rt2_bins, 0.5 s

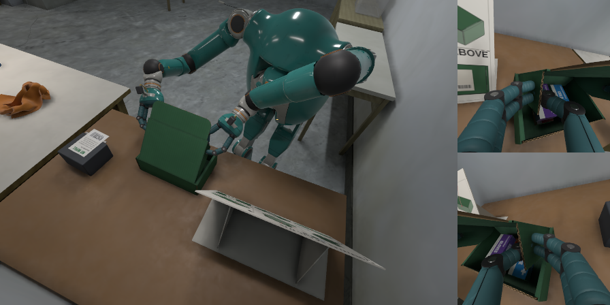R 593 -205 140, 64 61 -47, 56 -78 -26, 0, tips 0 -10 145, 12 4 145, -12 6 146. L 523 13 147, 87 -10 -49, 4 -96 27, 0, tips 0 8 145, 12 -6 144, -12 -7 145. Base. Camera 851 311 702, -52 -34 -78, -64 76 9

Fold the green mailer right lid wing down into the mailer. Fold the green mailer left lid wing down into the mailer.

0 118 121 103 118 89 134 255 128 129 127 128 128 129 128 128 128 115 127 102 160 102 121 255 128 128 128 128 128 128 128 128 128 128 128 128
